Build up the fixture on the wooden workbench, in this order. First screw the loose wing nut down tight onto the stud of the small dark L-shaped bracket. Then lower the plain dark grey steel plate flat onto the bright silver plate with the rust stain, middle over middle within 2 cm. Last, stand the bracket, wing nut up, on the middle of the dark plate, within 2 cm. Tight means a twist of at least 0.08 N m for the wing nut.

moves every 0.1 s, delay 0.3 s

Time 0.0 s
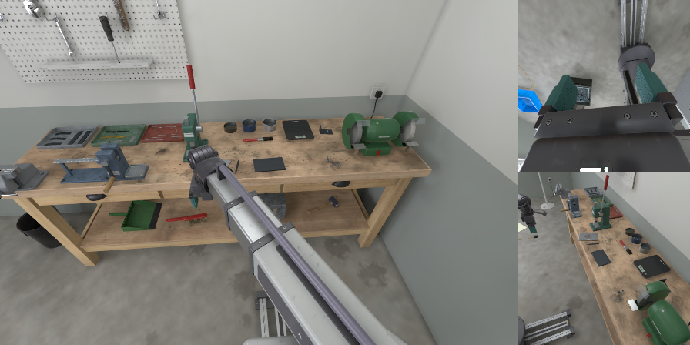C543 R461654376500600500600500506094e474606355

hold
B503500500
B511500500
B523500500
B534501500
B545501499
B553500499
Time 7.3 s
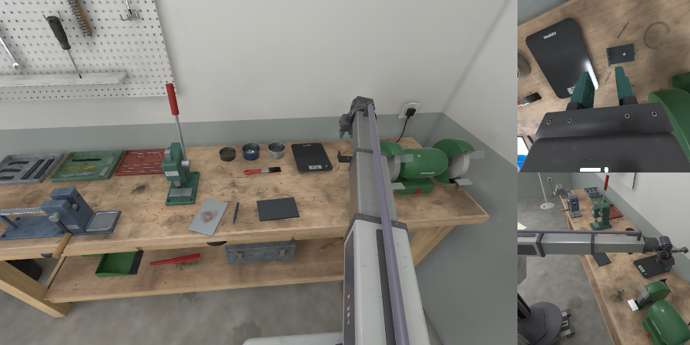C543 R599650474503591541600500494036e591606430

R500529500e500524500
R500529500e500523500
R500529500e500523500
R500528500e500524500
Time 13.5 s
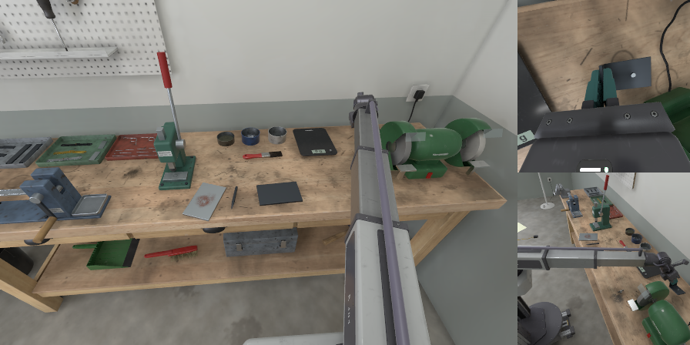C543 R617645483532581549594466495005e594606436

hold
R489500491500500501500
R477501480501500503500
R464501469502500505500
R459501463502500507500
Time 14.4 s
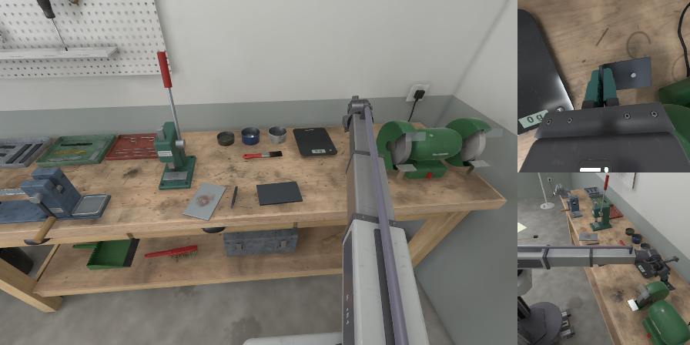C543 R605646472527582550596472495005e585606424

R464501452500500506500
R467501450500500506500
R468501448500500505500
R469501447500500505500
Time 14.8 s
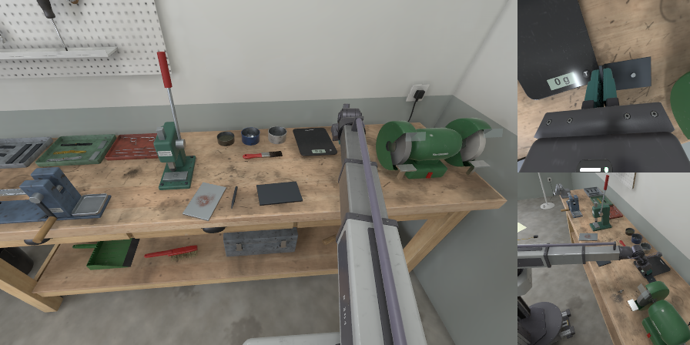C543 R587647455518584551598483494005e573606406

R470501447499501505500
R471502447499501505500
R471502447499500505500
R472501449499500505500
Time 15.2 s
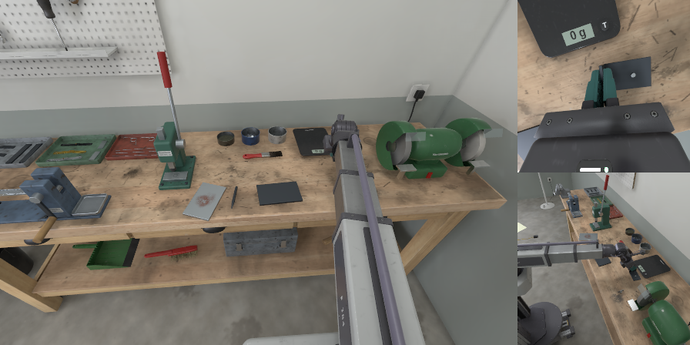C543 R574647435512585552599490494005e564606385

R477501458499500504500
R482501468499500503500
R491501483
R497500494
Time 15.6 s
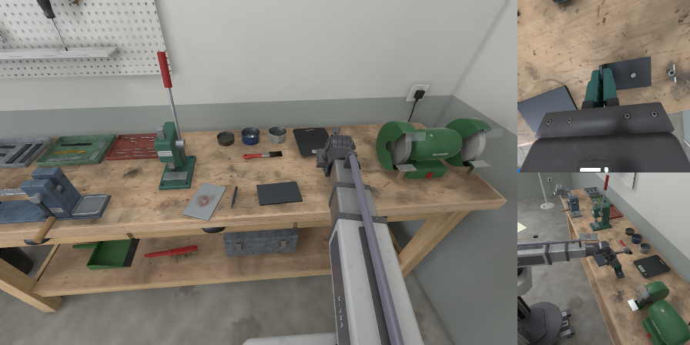C543 R562647414506586551600497493005e556606364

hold
hold
hold
R500502500
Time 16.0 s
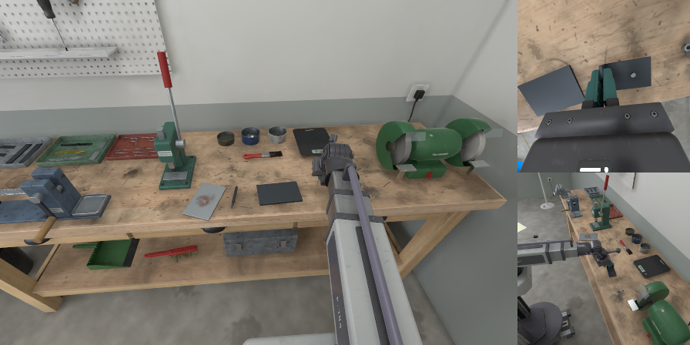C543 R558648405504587550600500493005e553606356

R500509500e500509500
R500517500e500517500
R500524499e500522501
R500525499e500524501
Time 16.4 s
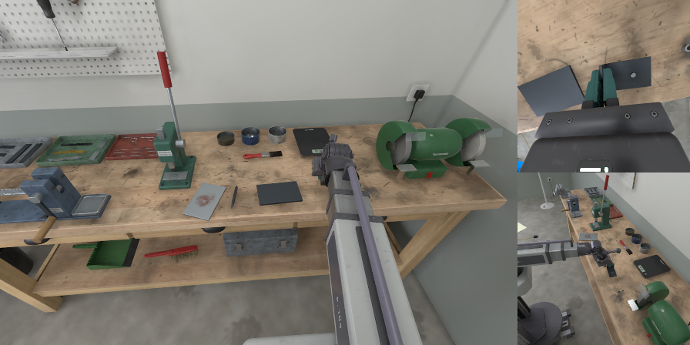C543 R558648405504587550600500493005e553605356

R500523500e500523499
R500515500e500516500
hold
hold
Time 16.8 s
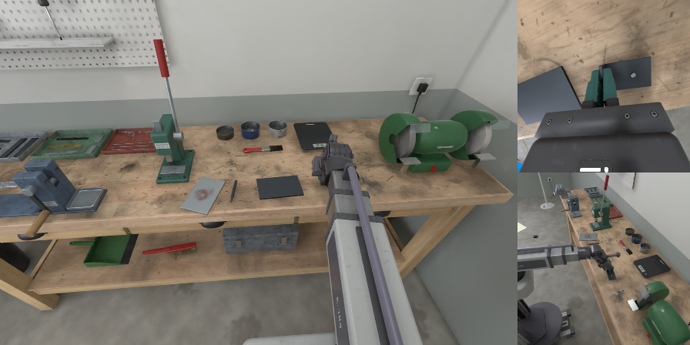C543 R558648405504587550600500493005e553604356

hold
hold
R500500500500500500525
hold
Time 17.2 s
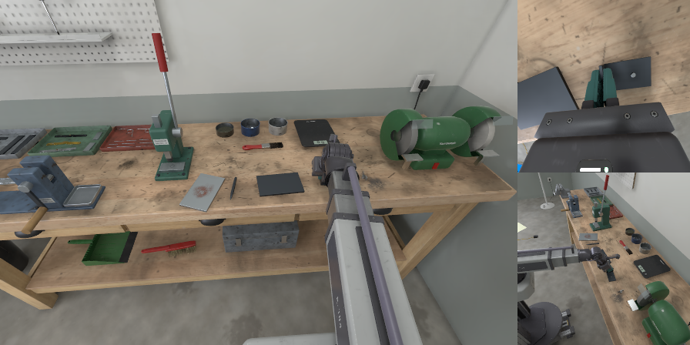C543 R558648405504587550600500493005e553606356

hold
hold
hold
hold
hold
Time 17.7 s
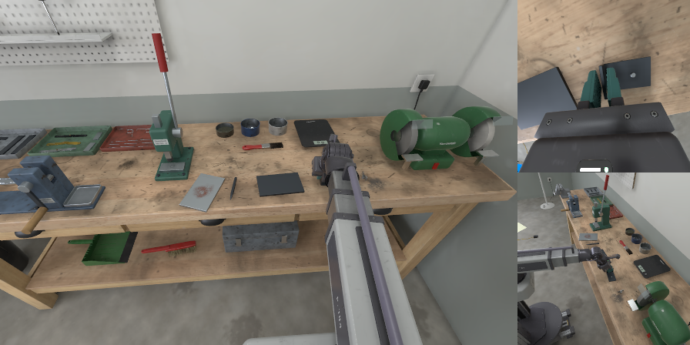C543 R558648405503587550600500493018e553606356

hold
R500499500
R500492500e500492500
R500483500e500483500
R500475500e500477499
R500472500e500476498
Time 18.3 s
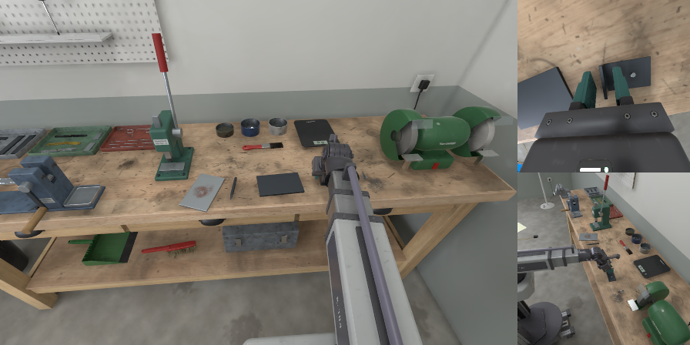C543 R558648405504587550600500493030e553605356

R500473500e500476499
R500478500e500478501
R500487500e500487501
hold
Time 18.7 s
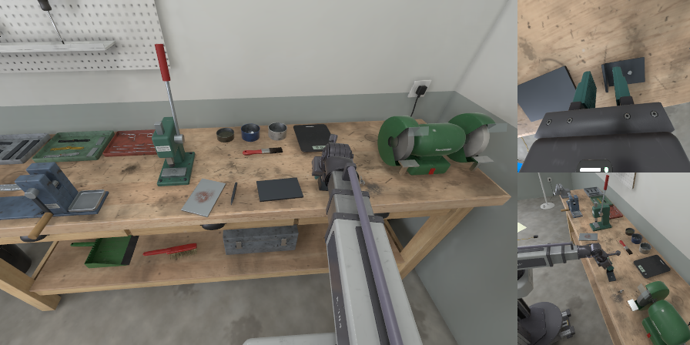C543 R558648405504586550600500493030e553606356

hold
hold
hold
R516505500494499500503
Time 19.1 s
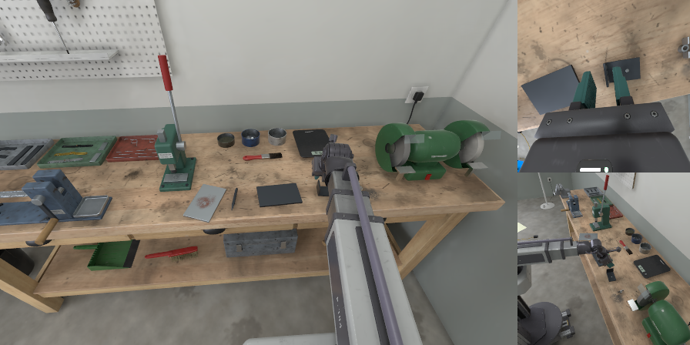C543 R558648405504587550600500493030e553606356

R532509501488497500504
R550513502482496499500
R559513502478495499506
R564511501476494500500
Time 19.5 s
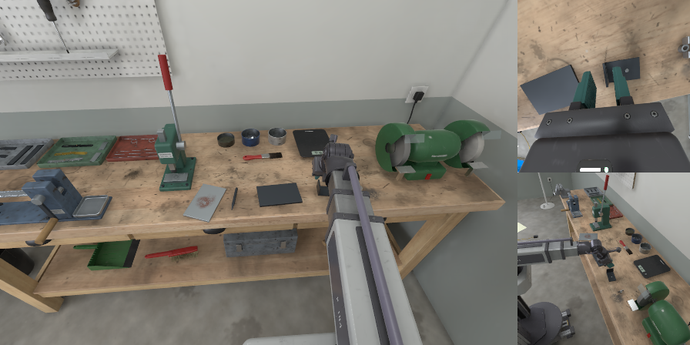C543 R562649405503589546600500494030e558606359

R564508501476494501500
R554504501480495500500
R540502501485496500500
R522501500492498500500
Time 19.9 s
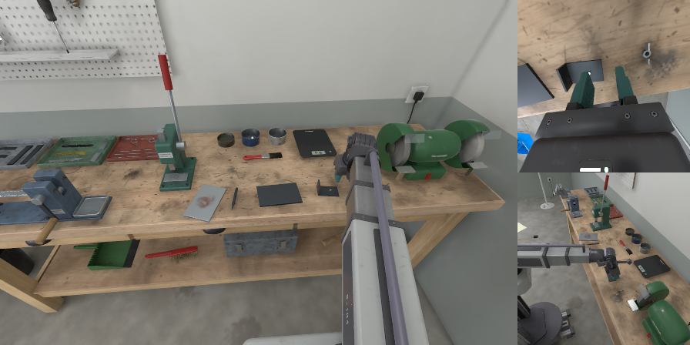C543 R582653406501598522600499501036e574606371

R508500500
hold
hold
hold
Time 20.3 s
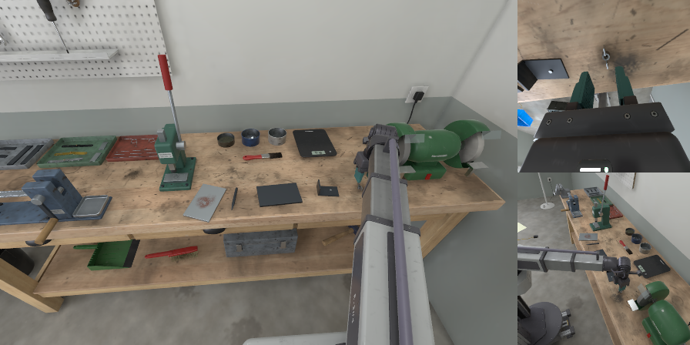C543 R599654406499600501600501507036e590606382

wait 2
R500502500
R500509500e500509501
R500518500e500517501
R500525500e500523501
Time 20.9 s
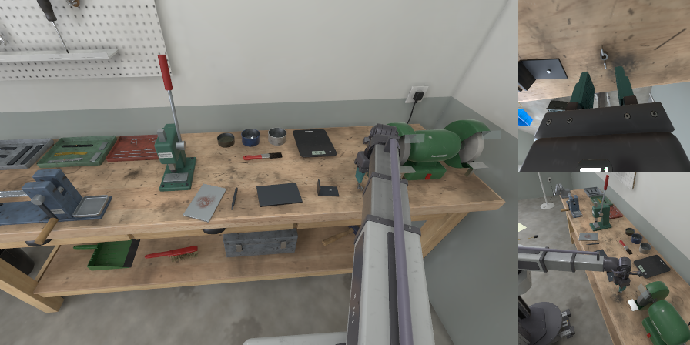C543 R599654406500600500600500507036e590606382

R500527500e500524501
R500525500e500524501
R500520500e500520501
hold
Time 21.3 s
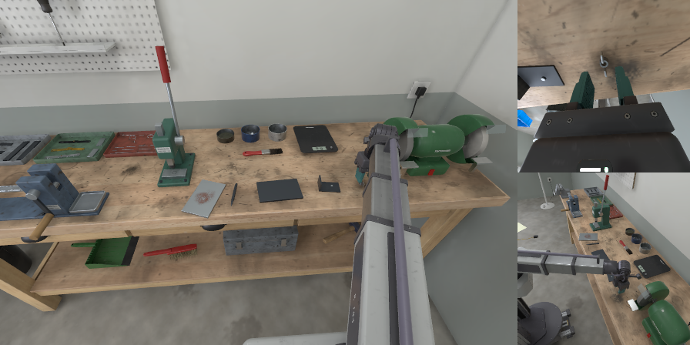C543 R599654406500600500600500507036e590604382

hold
hold
hold
hold
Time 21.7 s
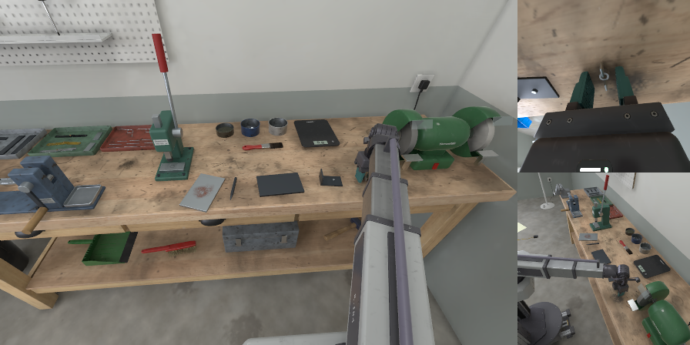C543 R599654406500600500600500507036e590606382

R501500504
R501500508499501500464
hold
R500500503500500500500
R500500500
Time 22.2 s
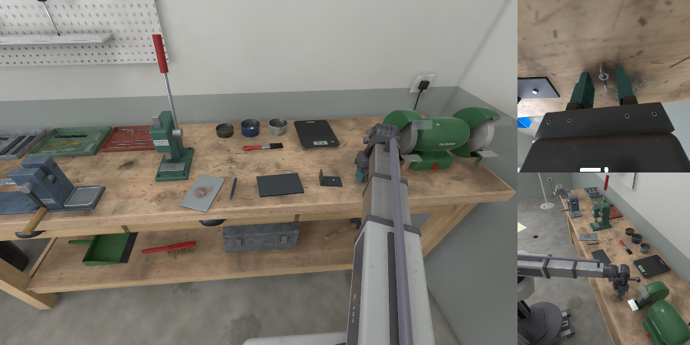C543 R599654407500600500600500507036e590606383

hold
hold
hold
hold
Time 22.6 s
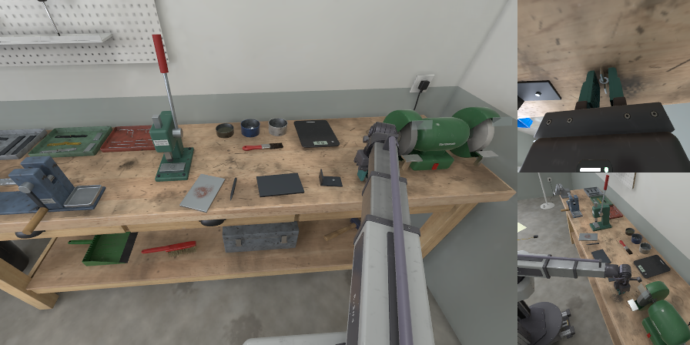C543 R599654408500600500600500506015e590606385

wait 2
R500498500
R500491500e500491500
R500482500e500483500
R500475500e500477500
R500473500e500476500
R500475500e500476500
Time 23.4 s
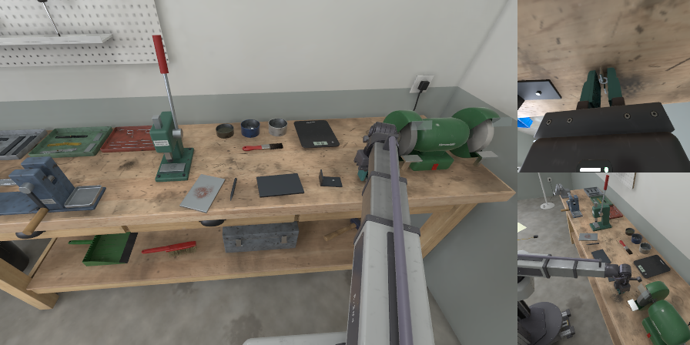C543 R599654408500600500600500506015e590606384

R500479500e500479500
R500488500e500488500
hold
hold
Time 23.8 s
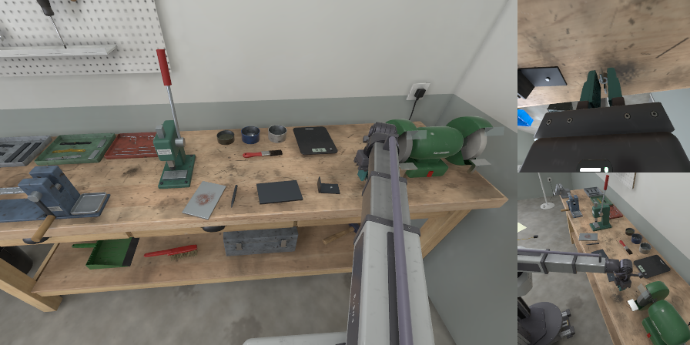C543 R599654408500600500600500506015e590606385

hold
hold
R496500499500489500500
R491500499500477500500
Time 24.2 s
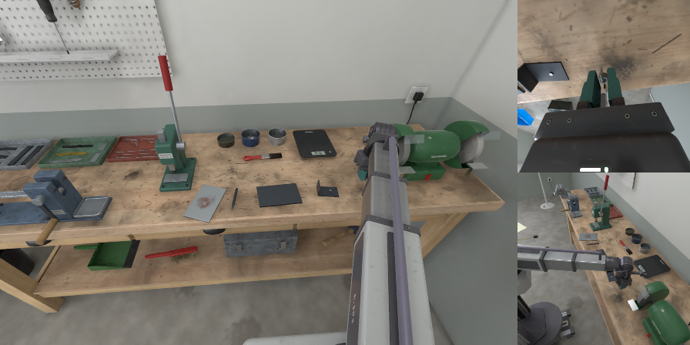C543 R599654408500600500600500506015e590606385

R486500498500466500500
R483500498500459500500
R482500497500455500500
R482500497500455500500
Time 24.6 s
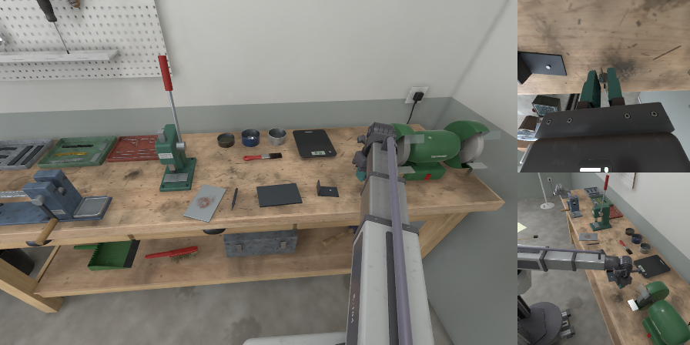C543 R597654408500600500596500527015e589606384

R482500497500454500500
R482500498500454500500
R482500498500454501500
R482500497500454501500
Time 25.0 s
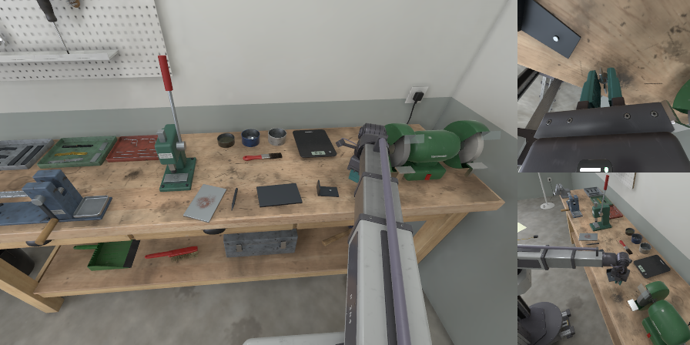C543 R590654406500600500562500578015e583606383

R482500497500454500500
R482500497500454500500
R482500498500454500500
R482500497500454500500
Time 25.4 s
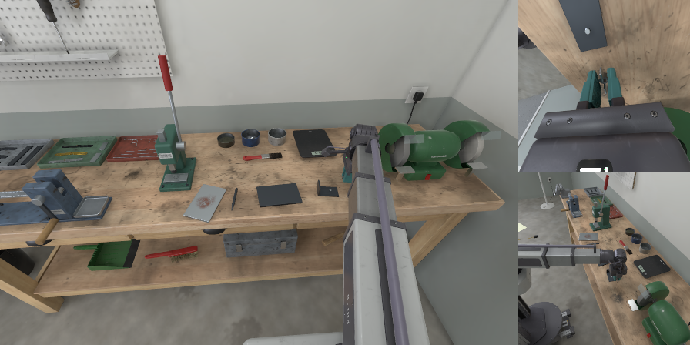C543 R582654405500600500502500600015e576606382

R482500497500454500500
R483500497500456501500
R486500498500463501500
R490500499500473500500
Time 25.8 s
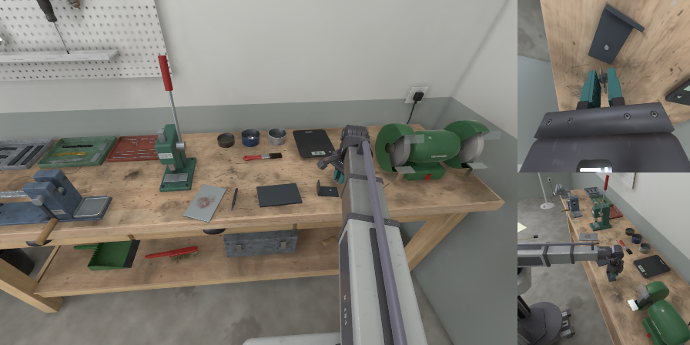C543 R575654404500600500441500581015e570606380

R494500500500485500500
hold
hold
R500500500500500500500
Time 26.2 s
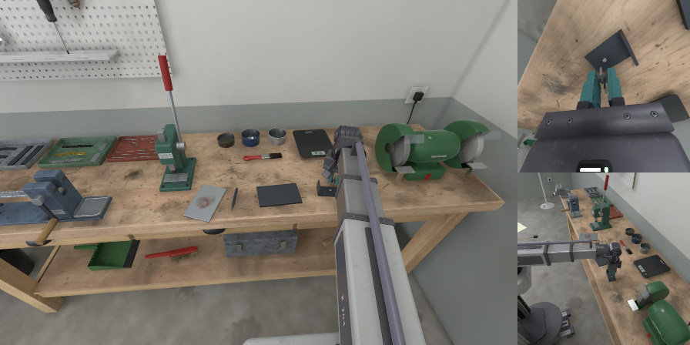C543 R570654404500600500411500546015e565606379

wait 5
R500503500
R500509500e500509499
R500518500e500517499
R500524500e500522499
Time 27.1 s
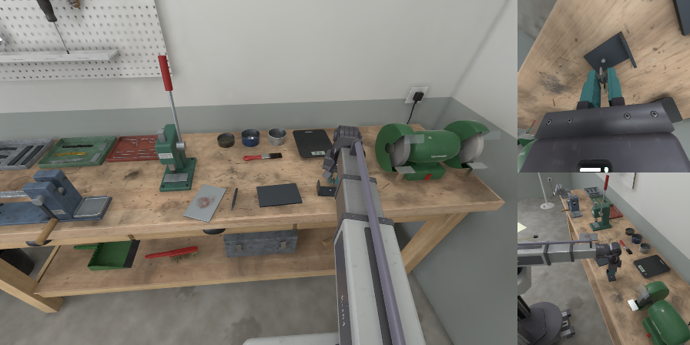C543 R569654404500600500410500544015e565606379

R500525500e500525499
R500521500e500521499
R500512500e500512499
hold
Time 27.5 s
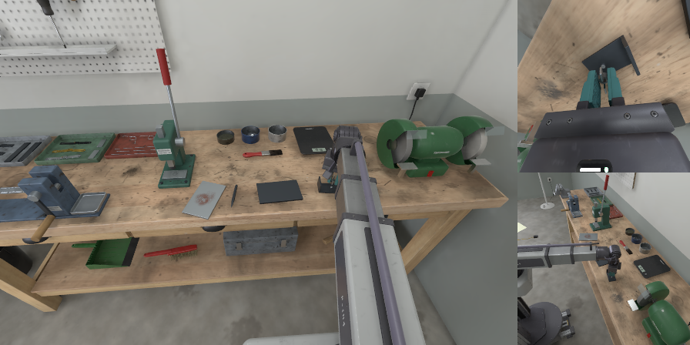C543 R569654404500600500410500544015e565607379

hold
R500500500500500500510
R500500500500500500505
hold
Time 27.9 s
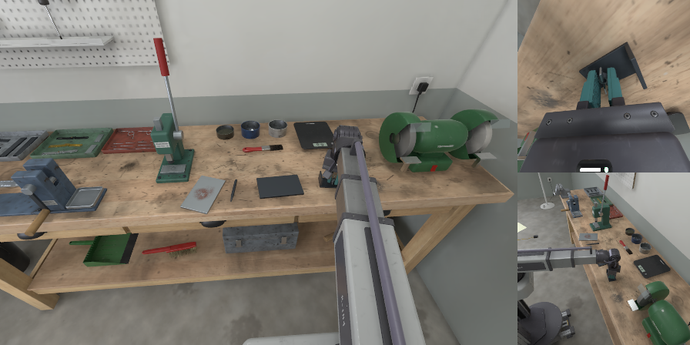C543 R569654404500600500410500544015e565606379

hold
hold
hold
hold
R500500500500516500500
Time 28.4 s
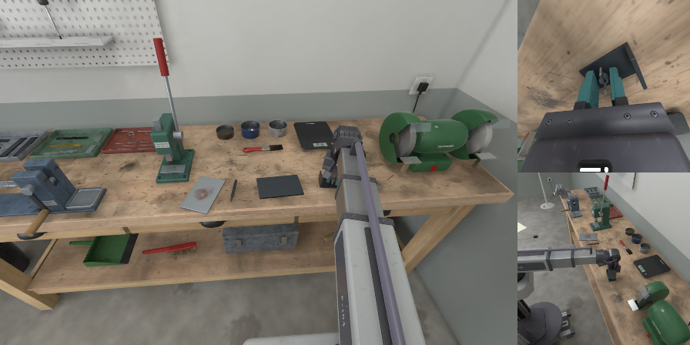C543 R569654404500600500410500544020e565606379

R500500500500538500500
R500500500500553500500
R500500500500558500500
R500500500500559500500
R500500500500559500500
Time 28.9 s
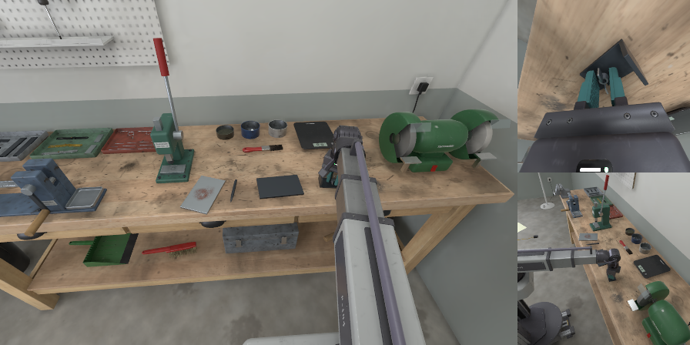C543 R569654404500600500429500571020e565606379

R500500500500558500500
R500500500500559500500
R500500500499558500500
R500500500499558500500
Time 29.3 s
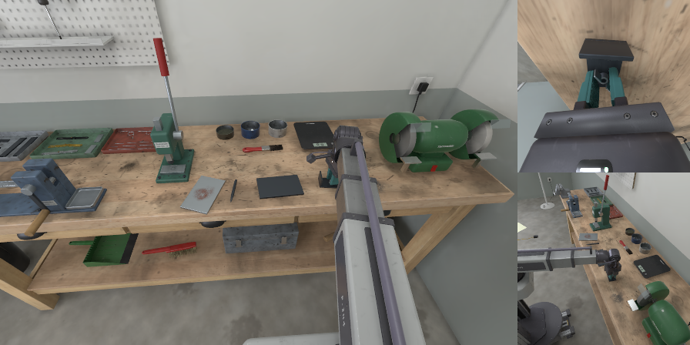C543 R569654404500600500493500600020e565606379

R500500500500559500500
R500500500500559499500
R500500500500559500500
R500500501500558500500
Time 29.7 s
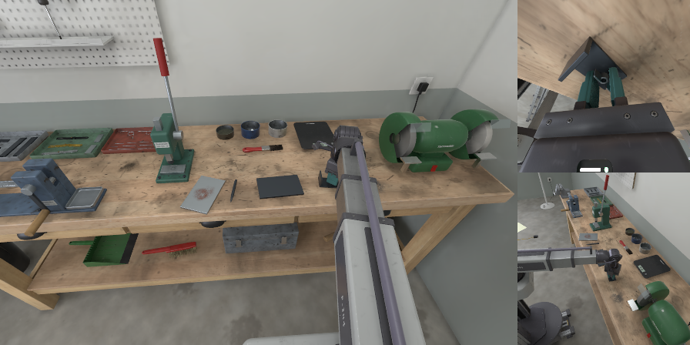C543 R569654403500600500568500573020e565606379

R500500500500558500500
R500500500500559500500
R500500500500558500500
R501500500500558500500
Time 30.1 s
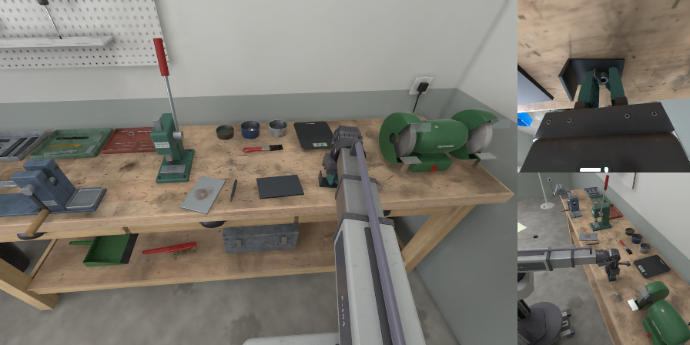C543 R569654403500600500600500499020e565606379

R500500500500559500500
R500500500500559500500
R500500500500559500500
R500500500500559500500
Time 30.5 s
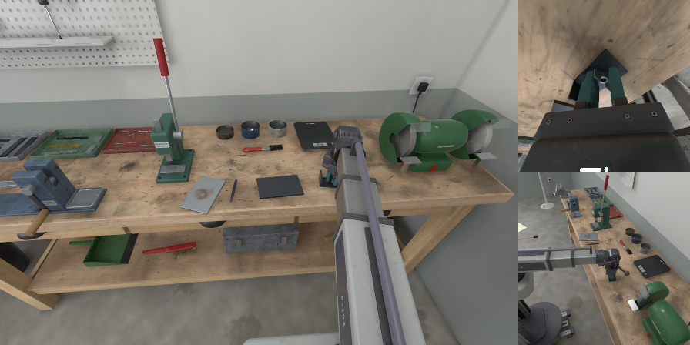C543 R569654404500600500568500426020e565606379

R500500500500558500500
R500500500500558500500
R500500500500559500500
R500500500500559500500
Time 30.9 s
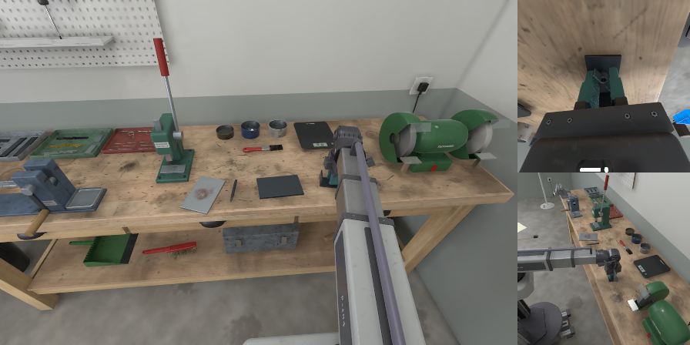C543 R569654404500600500491500400020e565606379

R500500500500558500500
R500500500500558499500
R500500500500542499500
R500500500500520500500
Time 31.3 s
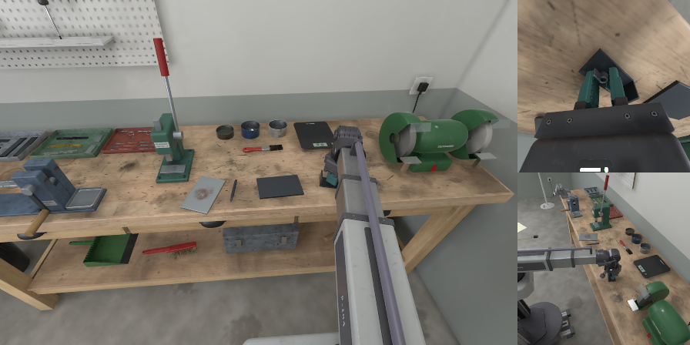C543 R569654404500600500415500447020e565606379

hold
hold
R500500500500500500500
hold
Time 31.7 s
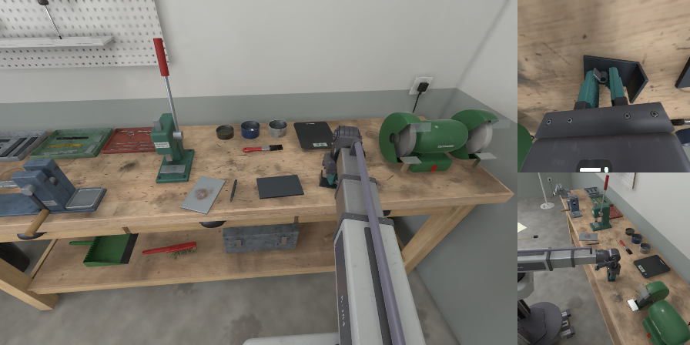C543 R569654404500600500400500493020e565606379

hold
R500500499
R501500498500496500527
R501500498500477500500
R500500499500456500500
R500500500500444500500
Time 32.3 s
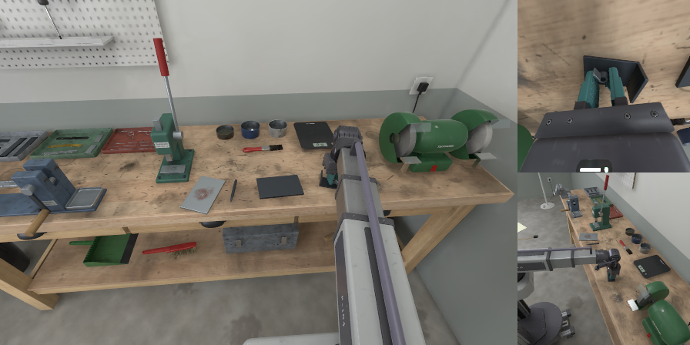C543 R569654403500600500400500492020e565606379

R500500500500442500500
R500500500500442500500
R500500500500442500500
R500500500500441500500
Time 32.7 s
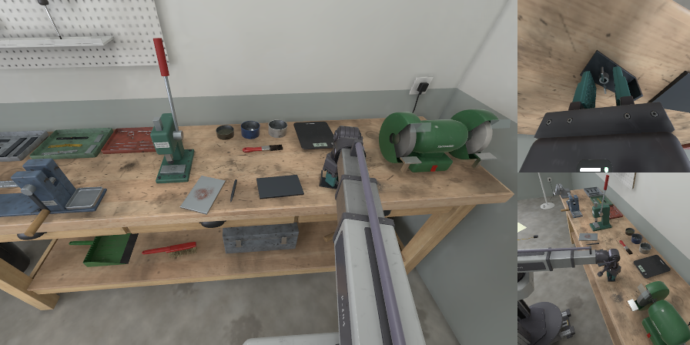C543 R570654403500600500423500437035e565606378

R500500500500442500500
R500500500500442500500
R500500500499441500500
R500500500499442500500
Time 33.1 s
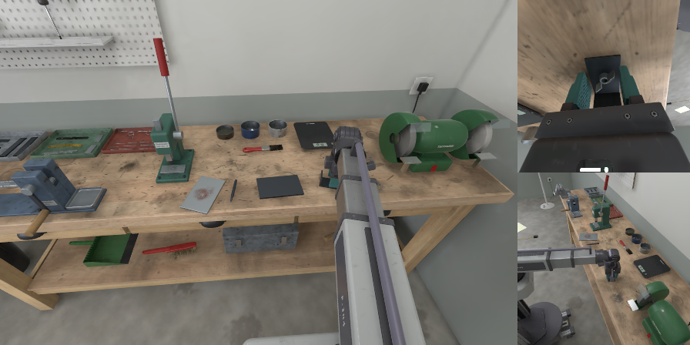C543 R570654403500600500494500400047e565606378

R500500500500441500500
R500500500500441501500
R500500500500442500500
R500500500500442500500
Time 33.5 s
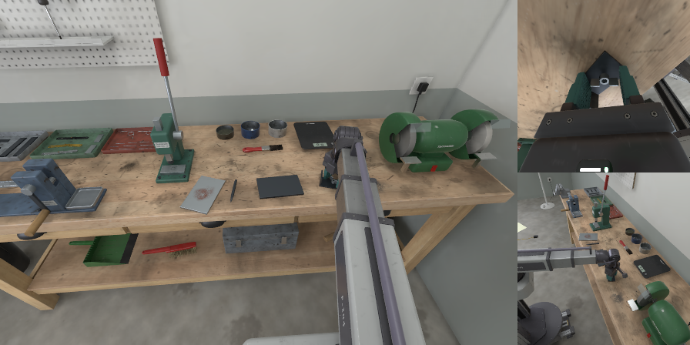C543 R570654403500600500569500427047e565606378

R500500500500442500500
R500500500500441500500
R500500500500441500500
R500500500500442500500
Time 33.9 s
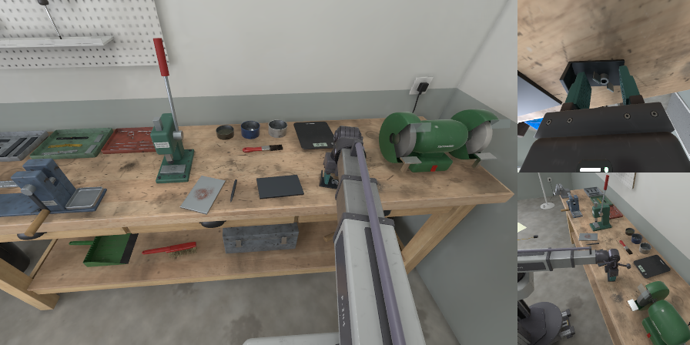C543 R570654403500600500600500501047e565606378

R500500500500442500500
R500500500500442500500
R500500500500442500500
R500500500500442500500
